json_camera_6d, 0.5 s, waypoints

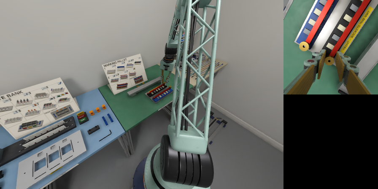R 232 -127 1028, 1 70 72, -88 -33 33, 30. Camera 717, 0 -70 -71
{"arm": {"position": [0.232, -0.127, 1.028], "rotation": [-0.470, 0.634, -0.615, -0.883, -0.333, 0.332], "gripper": 0.030}}

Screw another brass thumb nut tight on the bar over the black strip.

{"arm": {"position": [0.248, -0.137, 1.038], "rotation": [-0.469, 0.633, -0.616, -0.883, -0.335, 0.328], "gripper": 0.030}}
